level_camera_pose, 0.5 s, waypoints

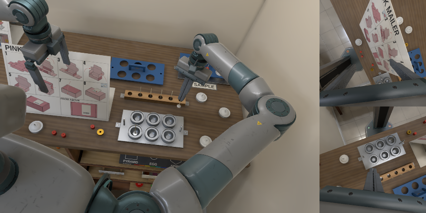R 187 788 565, -14 97 -20, -83 0 56, 1. L -289 659 531, 0 100 -1, 32 1 95, 128. Base. Camera 950, 10 84 54, 99 -12 0
R547697391486597480417500556001 L428665383500600499532501595128 B500500500

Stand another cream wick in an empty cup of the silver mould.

R537703362485597479417500556000
